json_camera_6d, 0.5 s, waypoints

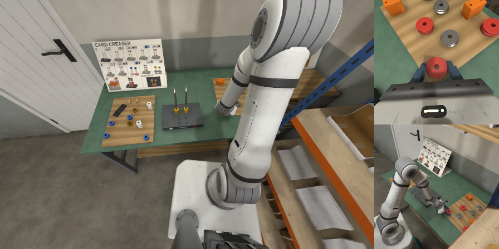R 247 -99 788, 32 -7 94, 87 42 -27, 54. Base. Camera 646, 0 -53 -85
{"arm": {"position": [0.247, -0.099, 0.788], "rotation": [0.375, -0.906, -0.194, 0.869, 0.417, -0.267], "gripper": 0.054}, "base": [0.000, 0.000, 0.000]}

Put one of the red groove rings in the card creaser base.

{"arm": {"position": [0.211, -0.134, 0.723], "rotation": [0.324, -0.929, -0.180, 0.904, 0.360, -0.232], "gripper": 0.044}, "base": [0.000, 0.000, 0.000]}
